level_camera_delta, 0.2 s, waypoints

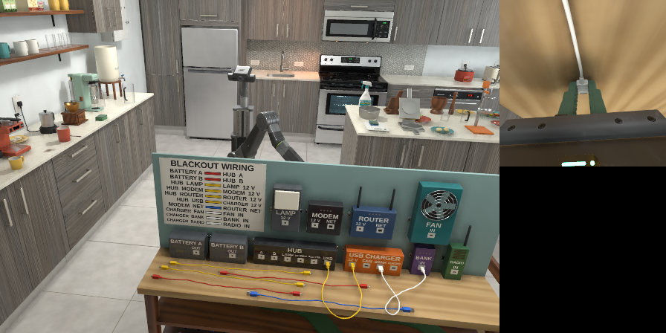R 141 963 1744, -49 87 2, -5 0 -100, 16. Base. Camera 983, 1 40 92, 100 -2 0

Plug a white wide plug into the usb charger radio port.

R500474501500501500484 B500500500
